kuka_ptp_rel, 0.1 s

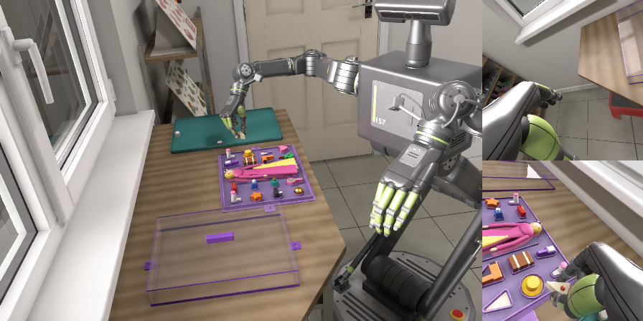R joints 110 117 -104 106 110 -65 -16, 300 -496 81, -4 30 -95, 99 13 0, 5, tips 15 33 124, 16 59 125, 7 46 63, -10 42 56, -22 42 51. L joints 102 68 -72 116 79 -89 47, 453 287 242, 0 0 -100, -100 0 0, 96, tips 15 12 123, 21 -106 124, 4 -106 125, -13 -107 122, -28 -104 102. Torso joints 303. Base. Camera 1033 702 762, -45 -75 -49, -82 56 -11

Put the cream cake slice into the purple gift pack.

R: PTP_REL {A1 1.55, A2 -1.07, A3 -1.06, A4 -0.62, A5 2.10, A6 -4.10, A7 -4.95}
R: GRIP(0.0)
L: PTP_REL {A1 0.10, A2 -0.06, A3 0.04, A4 -0.08, A5 0.07, A6 -0.11, A7 -0.03}
SET_torso({t1 -0.8})
